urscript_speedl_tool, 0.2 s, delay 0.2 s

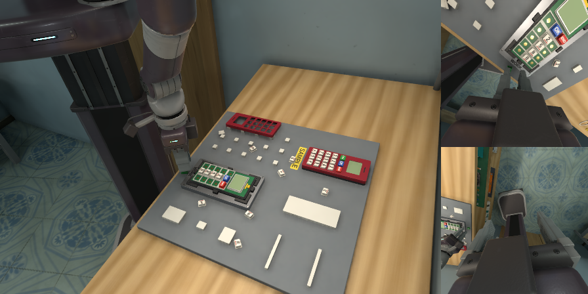R -502 286 377, 0 100 0, -100 0 1, 94. L -149 514 528, 0 100 0, 9 0 -100, 20. Base. Camera 572, -8 67 74, 99 12 0

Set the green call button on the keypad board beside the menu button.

speedl(in_tool([0.000, 0.000, 0.000, 0.00, 0.00, 0.00]), a=5) # right
rq_move(0) # right
speedl(in_tool([-0.007, -0.004, 0.003, 0.00, 0.00, 0.08]), a=5) # left
rq_move(200) # left
set_base([0.000, 0.000, 0.00])
